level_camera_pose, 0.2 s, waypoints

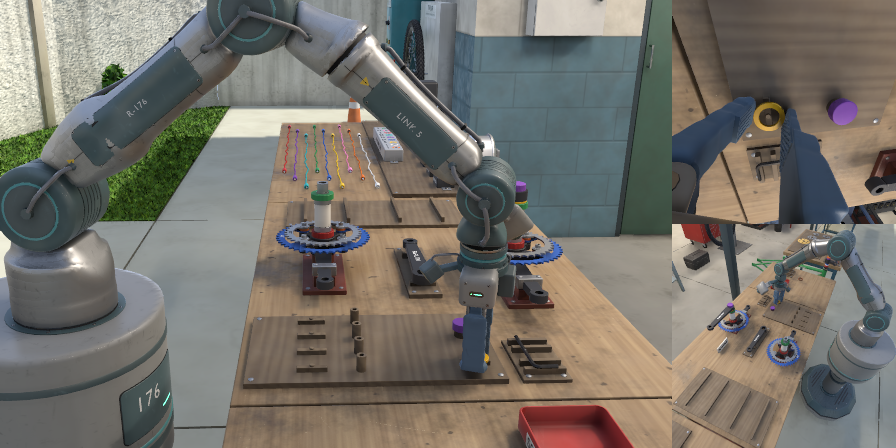R 208 496 920, 4 99 12, 30 -12 95, 37. Base. Camera 513, 0 32 95, 100 0 0
R552624480504599512530488595037 B500500500

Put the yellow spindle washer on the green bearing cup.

R552622480504599512530488595034
